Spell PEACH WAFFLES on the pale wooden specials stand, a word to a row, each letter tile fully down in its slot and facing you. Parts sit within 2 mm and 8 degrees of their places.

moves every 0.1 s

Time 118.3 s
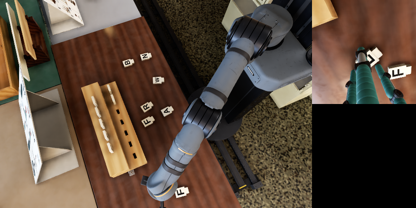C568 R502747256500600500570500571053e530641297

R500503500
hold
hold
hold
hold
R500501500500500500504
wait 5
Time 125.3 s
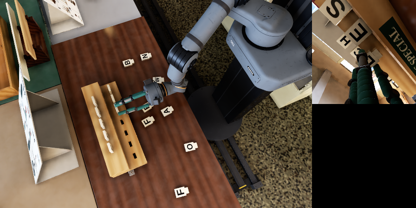C568 R457726339408500462500600500042e523667364

R498507505
R499508504
R500507501
R500507500
R500509499
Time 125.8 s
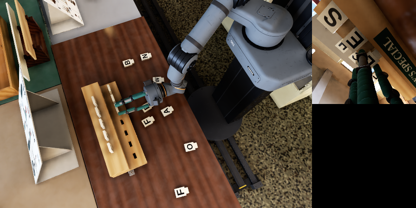C568 R456730340407499463499600500042e523671366

R500511500
R500511500
Re498506499
hold
hold
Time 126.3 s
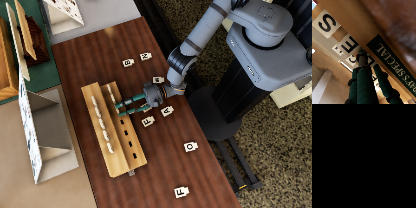C568 R456733340407499462499600500042e524675366

hold
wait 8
R500502500500500500514
R500502500500500500507
R500501500
hold
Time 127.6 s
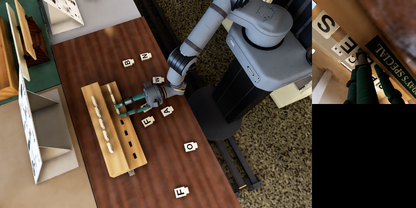C568 R456734340407499462499600500049e524675366

R502499501
R509498504
R515497507501500498505
R514494505504500493500
R510493501507499488500
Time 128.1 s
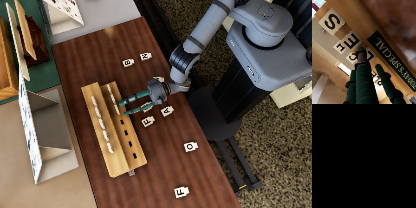C568 R461732342407505463504600503054e525670364

R508493498509499485500
R508494498509500484500
R509496496508500484500
R510498495508499484500e486460478
R511499494508499484500
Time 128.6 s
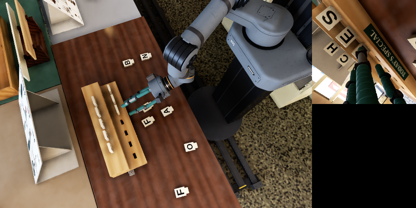C568 R467729340416541465536591520054e518645353

R511501493507500484500
R513502492507500483500
R513503492508499483500
R513504491508499483500
R513505490507499483500
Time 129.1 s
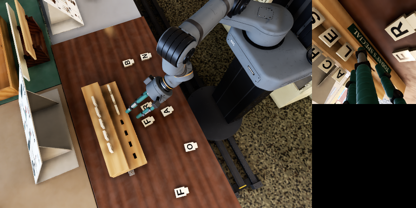C568 R474731336434569471562572531054e512625345

R513506490506499483500
R513507490506499483500
R513507490506498483500
R512508490506498482500
R511509492507498482500
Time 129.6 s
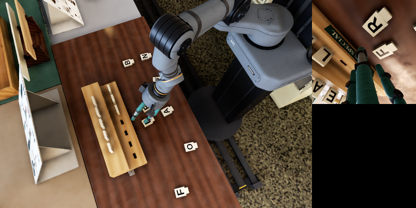C568 R481735330460589479580545540054e508611343

R510509493507498483500
R510508493507498483500
R509509495508498483500
R506509497509498484500
R505509498509498486500
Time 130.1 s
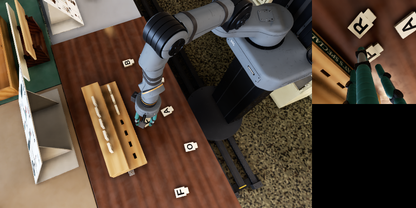C568 R485740327489599492587513548054e504609341

R505507498508499489500
R504505499506500492500
R501502501504500496500
hold
hold
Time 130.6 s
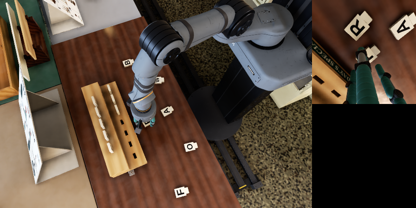C568 R486742327500600500587500550054e501612337

hold
R501507500
R501513501
R500513501
R499509500499500500482
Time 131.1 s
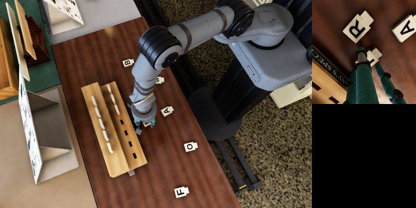C568 R486746328500600500587500550054e500616337

R500505500
R500503500
hold
hold
hold
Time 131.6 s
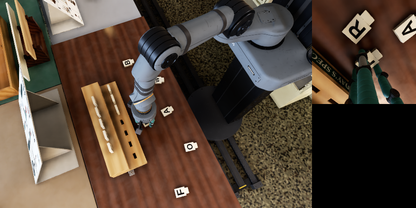C568 R486748328500600500587500550042e500617337

hold
R500500500500500500504
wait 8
R500499500
R500494500
R500488500499500501500
R498487500496501506500e502484499
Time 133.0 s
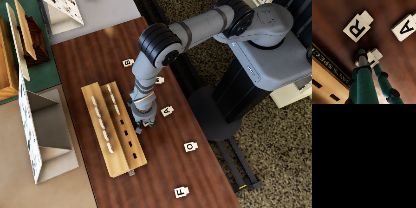C568 R485744327498600498587503549042e501614337

R496488499492502512500e501485499
R495488498491502515500
R493488499492502515500
R491488500493502516500
R490487500493502516500
